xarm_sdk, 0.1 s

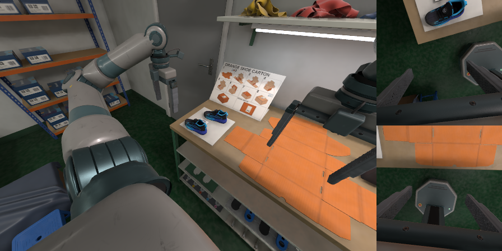R 442 17 281, 0 0 -100, 0 -100 0, 128. L 356 516 236, 0 0 -100, 0 -100 0, 128. Base. Head 50 43. Camera 108 65 562, 47 56 -68, 76 -65 0
right.set_servo_cartesian([441.7, 17.3, 281.4, 179.9, 0.2, 0.0])
right.set_gripper_position(850)
left.set_servo_cartesian([356.1, 515.8, 235.8, 179.9, 0.1, 0.0])
left.set_gripper_position(850)
base.move(0.0, 0.0, 0.0)
head.move(49.6, 42.7)

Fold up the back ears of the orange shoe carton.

right.set_servo_cartesian([441.9, 17.8, 281.3, 179.9, 0.1, 0.0])
left.set_servo_cartesian([356.0, 516.0, 235.7, 179.8, 0.1, 0.0])
base.move(18.3, -40.6, 3.0)
